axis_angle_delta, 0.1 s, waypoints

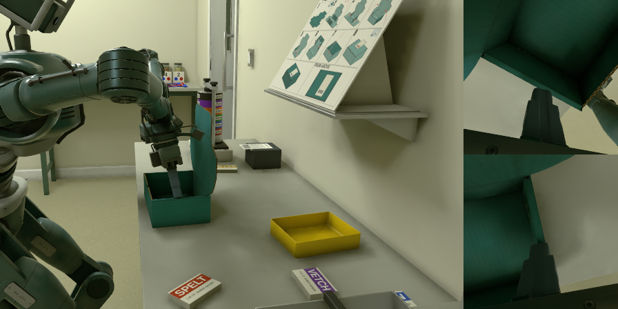R 396 -188 89, 19 -17 -97, 5 -98 18, 0. L 381 28 112, 10 11 -99, -95 -30 -13, 0. Base. Camera 289 -1225 464, 22 94 -26, 97 -23 2

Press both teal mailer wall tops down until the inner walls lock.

right position: 0.1 -0.2 -0.8; rotation: -0.08 0.77 -0.64 0.4; gripper: 0.0
left position: 0.5 -0.1 -1.5; rotation: 0.99 0.14 0.00 3.4
base: 0.1 0.0 0.0
